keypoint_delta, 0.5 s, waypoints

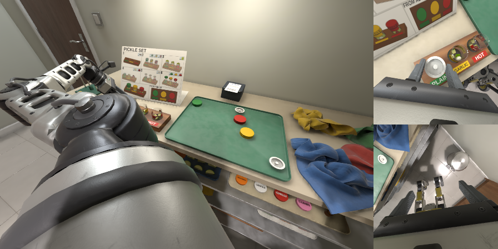R 367 125 -69, 0 100 0, 46 0 -89, 110. L -313 339 590, 52 82 25, 43 0 -90, 50. Base. Head 63 42. Camera 440, 0 67 75, 100 0 0

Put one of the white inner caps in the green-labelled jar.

L500513500499501504503501496 B500500500 E499500
